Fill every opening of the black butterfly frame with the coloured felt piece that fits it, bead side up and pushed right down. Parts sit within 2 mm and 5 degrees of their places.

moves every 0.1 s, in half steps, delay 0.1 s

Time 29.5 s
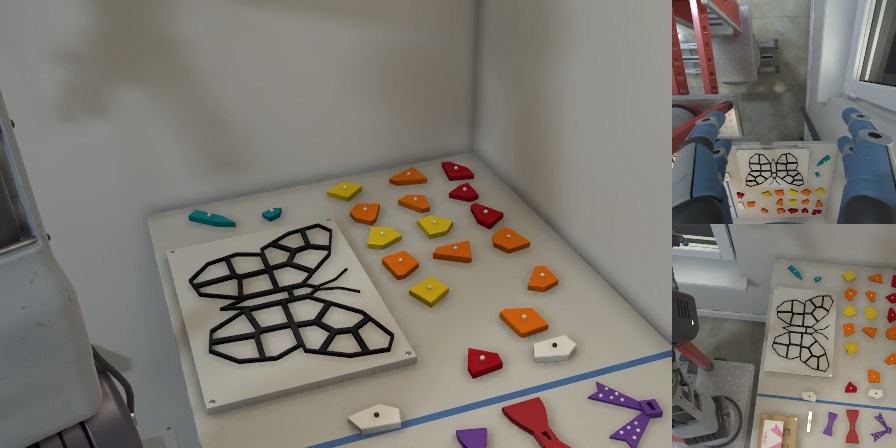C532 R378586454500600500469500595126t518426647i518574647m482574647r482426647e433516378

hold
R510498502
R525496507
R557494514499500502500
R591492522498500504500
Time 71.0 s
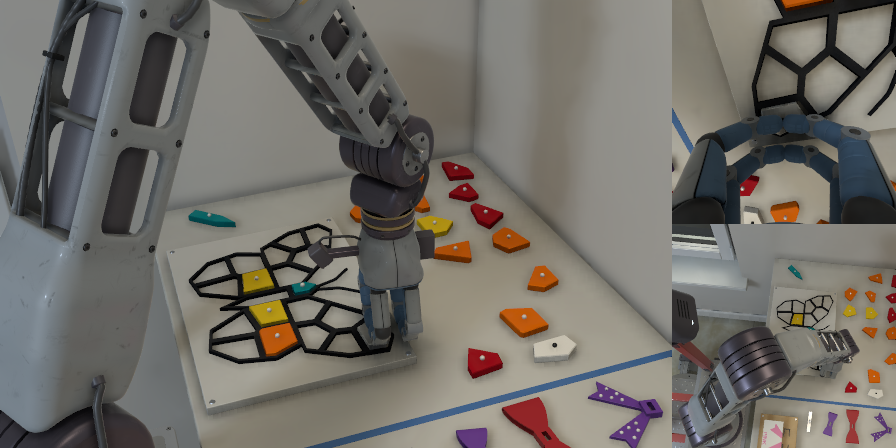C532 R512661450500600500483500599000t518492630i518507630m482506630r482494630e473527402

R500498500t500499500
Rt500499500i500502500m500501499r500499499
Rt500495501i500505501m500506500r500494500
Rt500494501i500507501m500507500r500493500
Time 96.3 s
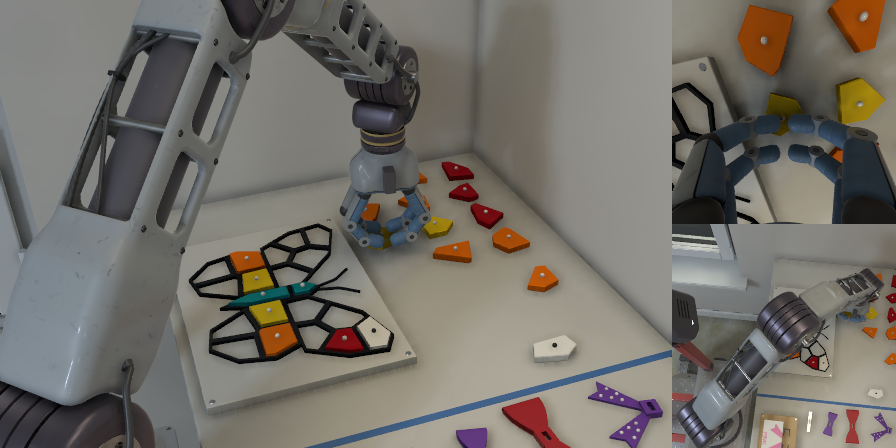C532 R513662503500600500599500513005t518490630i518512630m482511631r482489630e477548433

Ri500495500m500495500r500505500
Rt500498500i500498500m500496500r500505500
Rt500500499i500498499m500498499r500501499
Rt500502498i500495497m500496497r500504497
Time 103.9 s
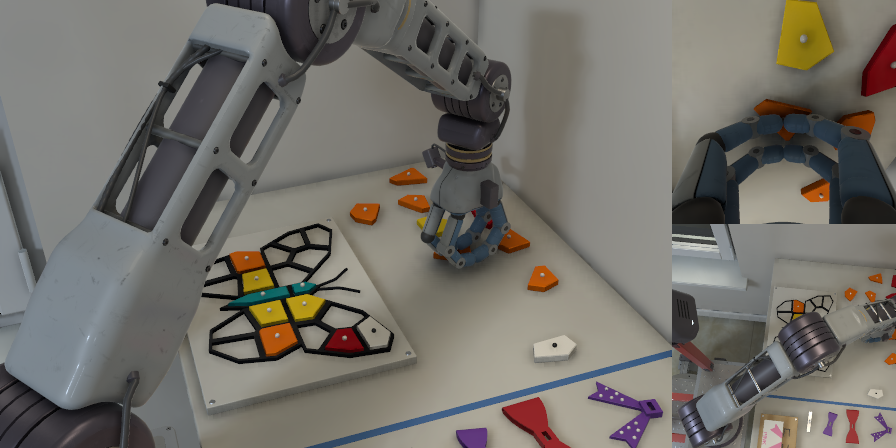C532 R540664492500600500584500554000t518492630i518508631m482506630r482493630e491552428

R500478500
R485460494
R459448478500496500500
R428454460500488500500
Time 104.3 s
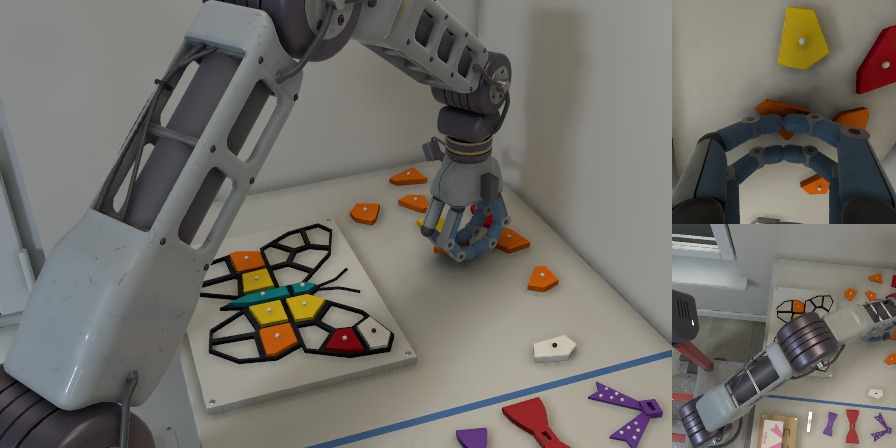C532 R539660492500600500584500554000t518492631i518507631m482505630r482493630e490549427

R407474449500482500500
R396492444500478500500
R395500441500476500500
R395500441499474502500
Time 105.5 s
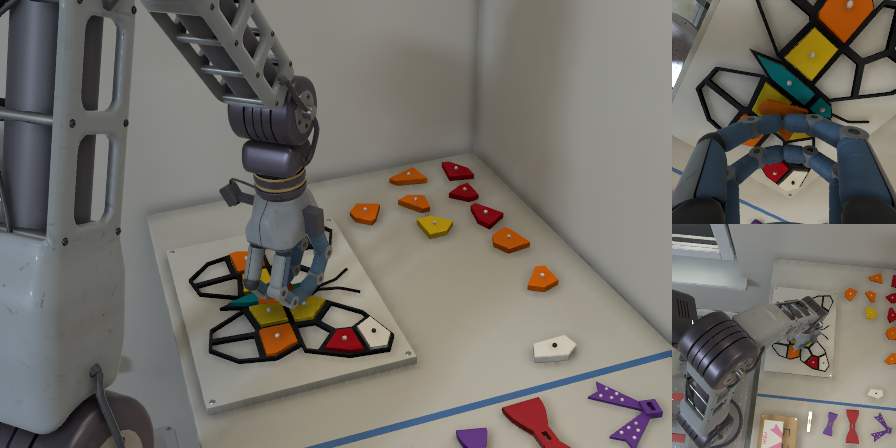C532 R480654459501600500552499586000t518492631i518507631m482505630r482493630e456522399

R453520473
R479518489
R493510497
hold
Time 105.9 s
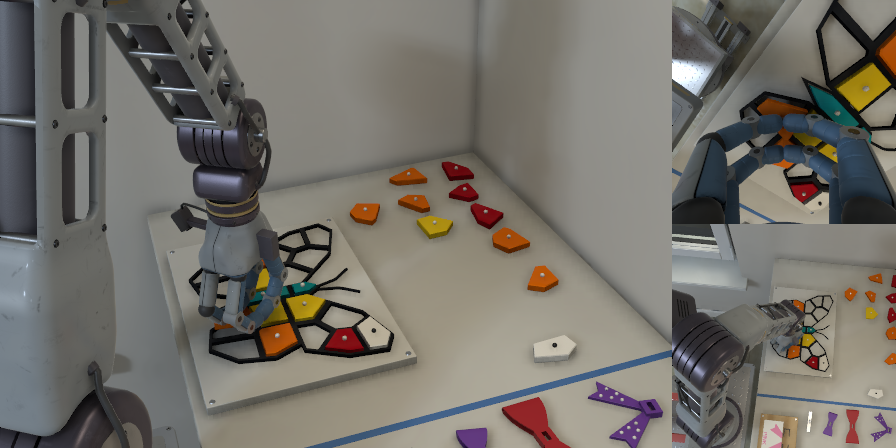C532 R469657453500600500548500588000t518492631i518507631m482505630r482493630e452520397

hold
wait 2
R500504500500498500500
R500508500500496500500
R501512498
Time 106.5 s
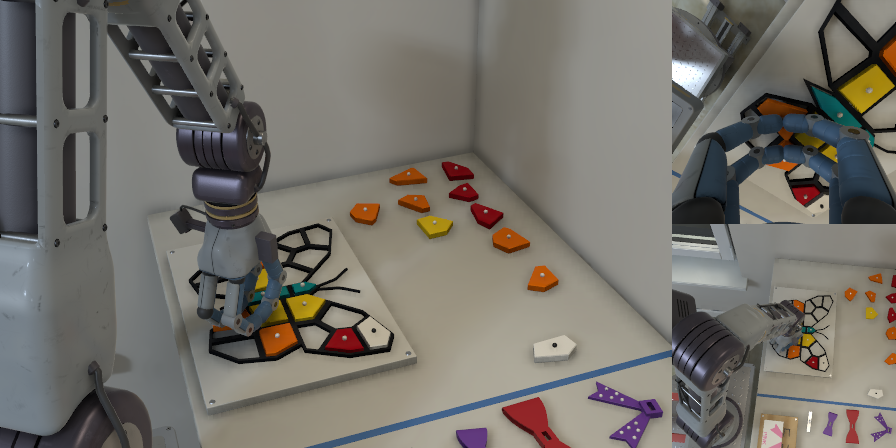C532 R469658453500600500548500588000t518492631i518507631m482505630r482493630e452521398

R501514498
R500514500
R500512500
R500508500
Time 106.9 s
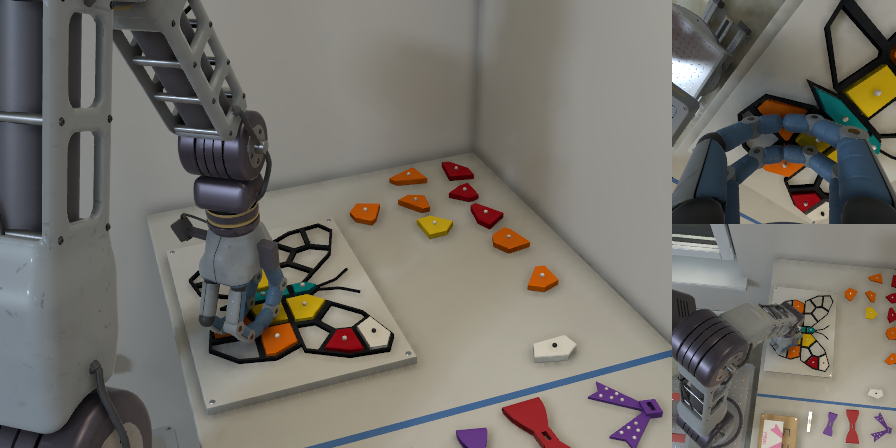C532 R469660453500600500546500589000t518492631i518507631m482505630r482493630e453521400

hold
hold
R500502500t500503499i500496498m500497498r500503499
R500500500t500501499i500498499m500499499r500501499
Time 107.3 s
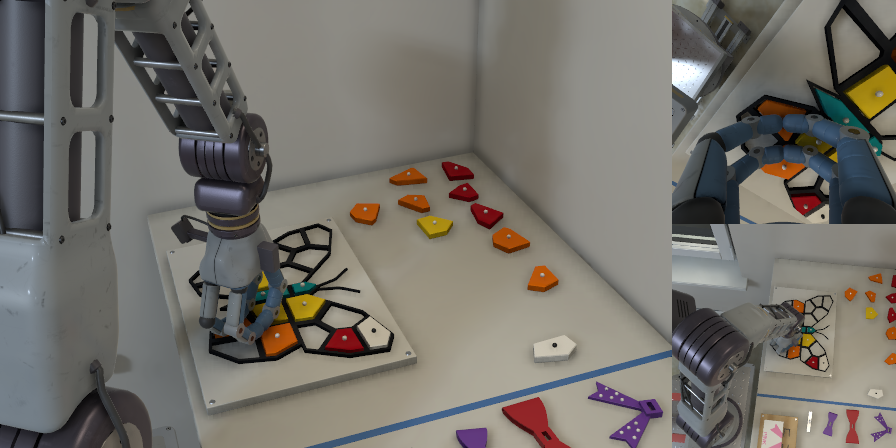C532 R469661453500600500546500589000t518492630i518507630m482505630r482493630e453522400

Rt500499500i500501500m500501500r500499500
R500500500
Rt500499500m500501500r500499500
Rt500498500i500502500m500501500r500499500
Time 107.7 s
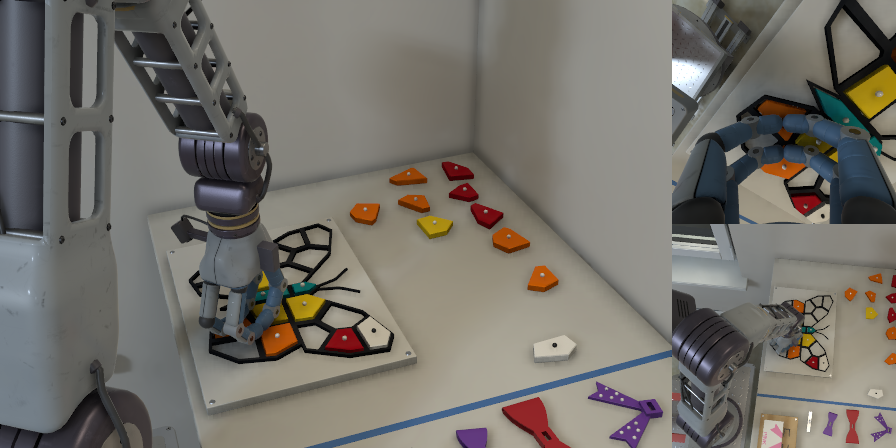C532 R469661453500600500546500589000t518491630i518507630m482507630r482492630e453522400

Rt500496500i500504500m500503500r500497500
Rt500494500i500507500m500507500r500494500
Rt500496500m500507500
hold
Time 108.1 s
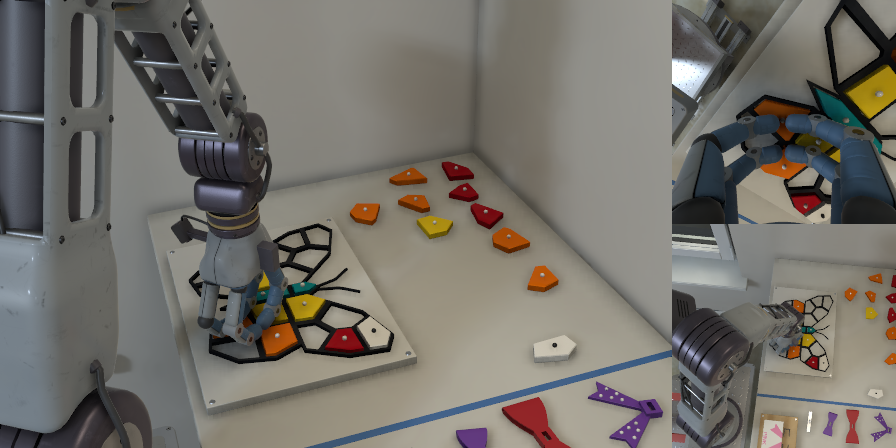C532 R469661453500600500546500589008t518487630i518511630m482509630r482489630e453522400

R501496503
R507486509
R516478524
R534478556
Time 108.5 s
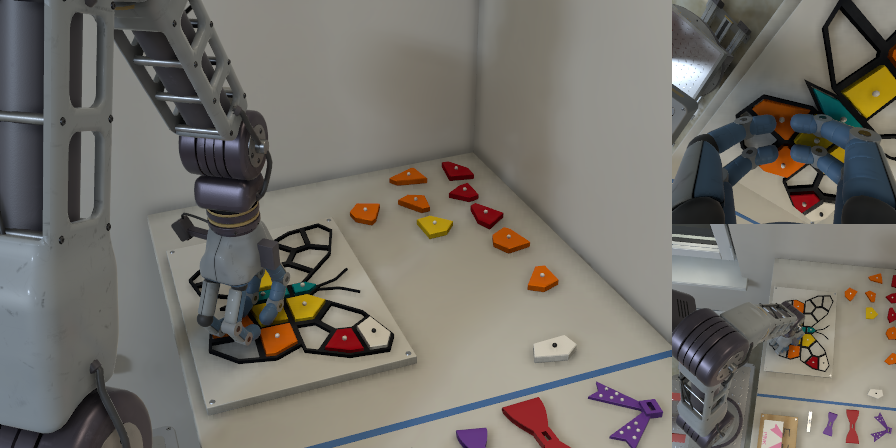C532 R469660454500600500546500589013t518485630i518515630m482514630r482486630e453521400

R551486588
R564494608
R567498612
R569500613
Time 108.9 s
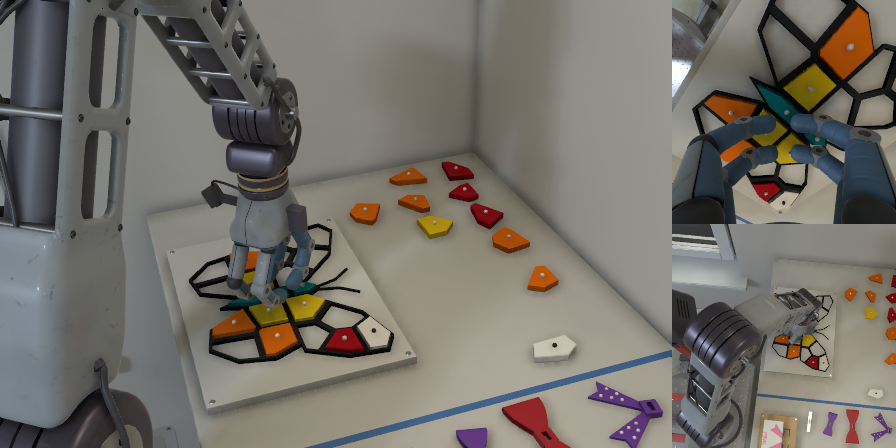C532 R478656469500600500546500589014t518485630i518515630m482514630r482486630e457525408

R569500613
R568502614
R568502614
R568502614
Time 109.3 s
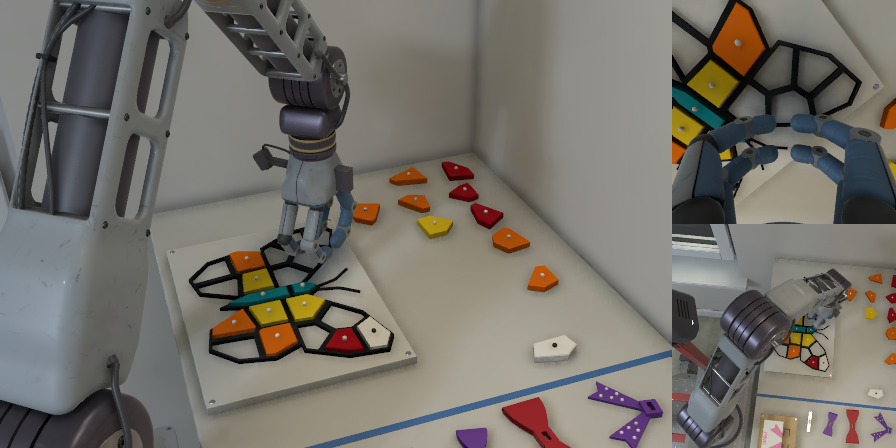C532 R492656492499600499546501589014t518485630i518515630m482514630r482486630e465535423

R567500612
R563504606
R556510592
R539518565
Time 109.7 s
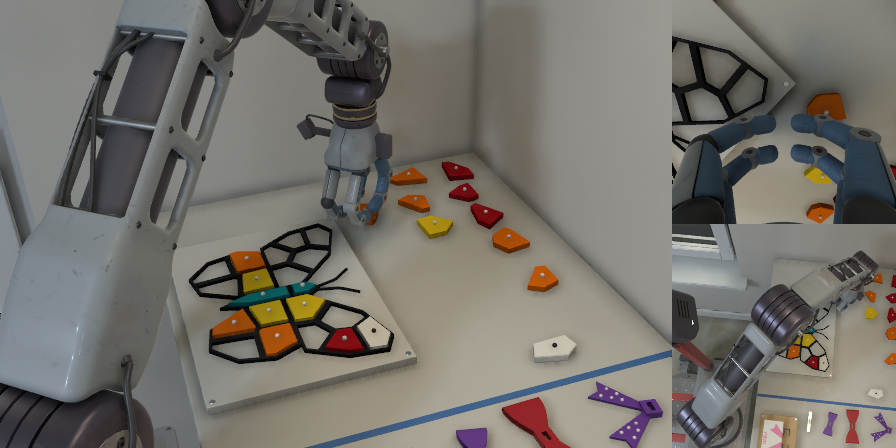C532 R505657514499600499546501589014t518485630i518515630m482514630r482486630e473550437

R521520537
R508512517
hold
hold
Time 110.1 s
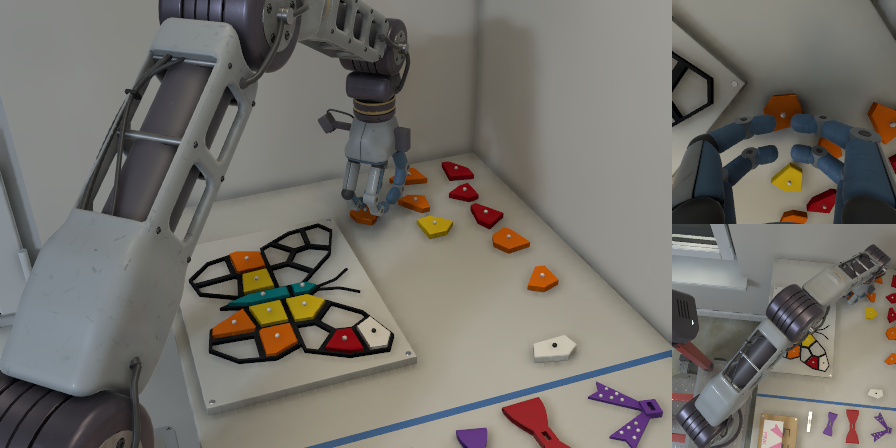C532 R511660523500600499546501589014t518485630i518515630m482515630r482486630e477560444

hold
hold
R498508499t500503500i500498500m500498500r500501500
R499516497t500505500i500495500m500495500r500504500
R499520497t500505500
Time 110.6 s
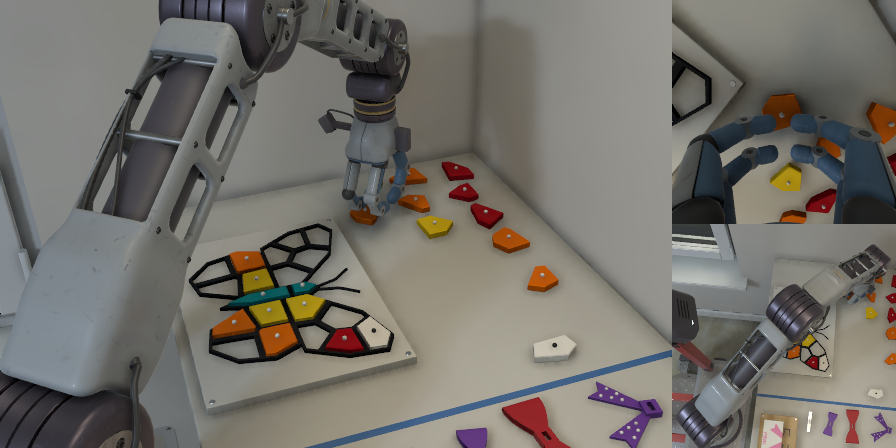C532 R511660523500600500546500589013t518486630i518515630m482514630r482486630e477559444

R500516500t500504500i500495500m500495500r500504500
R500510500t500503500i500495500m500495500r500504500
Rt500503500i500495500m500495500r500504500
Rt500498500i500498500m500496500r500504500
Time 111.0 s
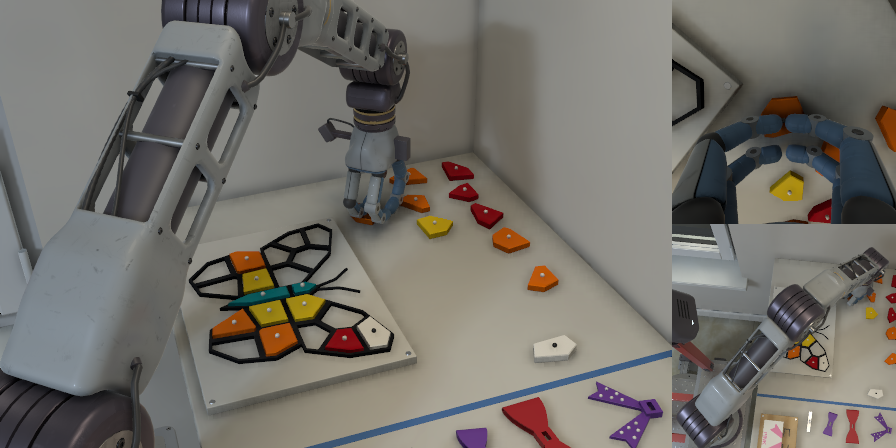C532 R511664523500600500546500589001t518491630i518509630m482508630r482490630e477561445

Rt500498500i500501500m500497500r500504501
R500502500t500501499i500497498m500498499r500502499
Rt500504498i500494497m500495497r500504497
hold
R500490500t500504498
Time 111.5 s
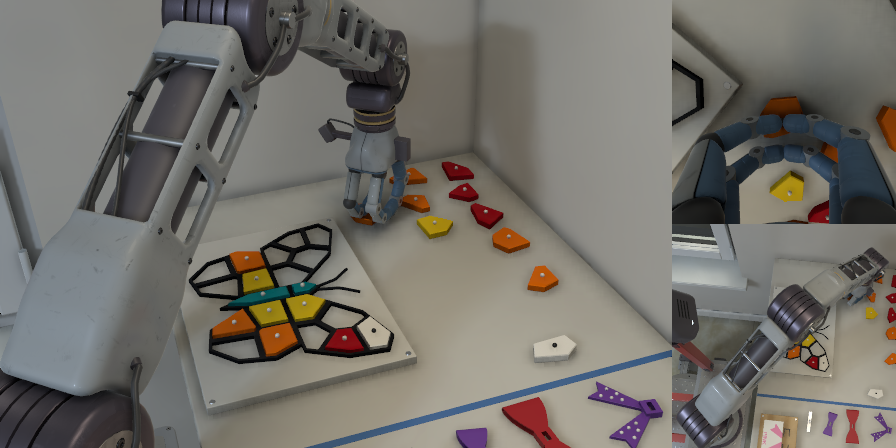C532 R511664523500600500546500589000t518491630i518507630m482506630r482493630e477561445

R500474500i500494497m500495497r500504497
R498458480500488500500
R492450442500470500500
R488456408500450500500
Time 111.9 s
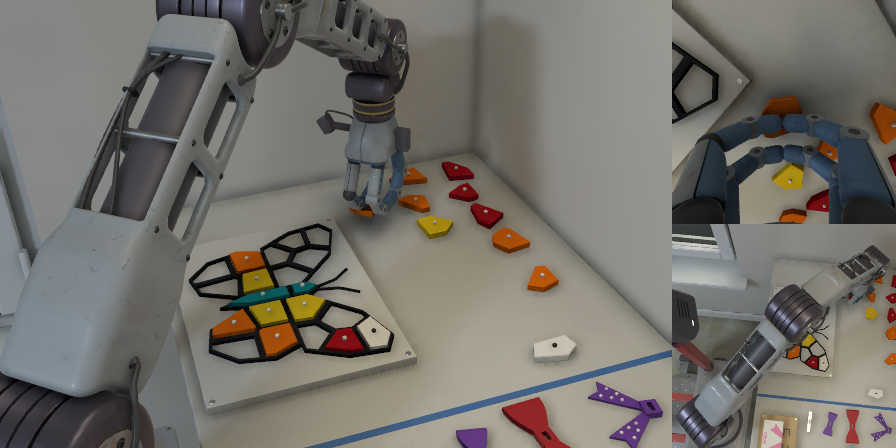C532 R511658520500600500542500591000t518491630i518507631m482505630r482493629e477558443

R486476387500430500500
R483494377500418500500
R480498374500414500500
R478498375498412499500
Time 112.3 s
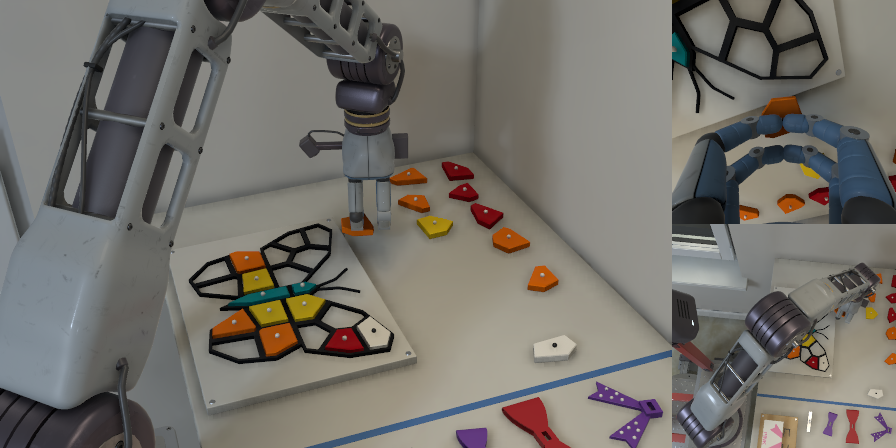C532 R508654498500600501494499600000t518491630i518507631m482505630r482493629e473542428

R478500375498412499500
R476502379498418499500
R476506385497432501500
R480514406497454501500
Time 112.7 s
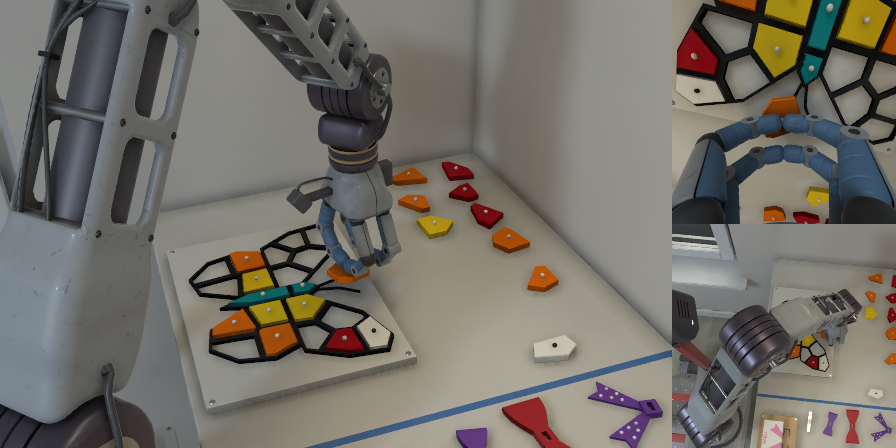C532 R503654473501600501440500580000t518491630i518507631m482505630r482493629e469530412

R488520438499476502500
R496520470
hold
hold
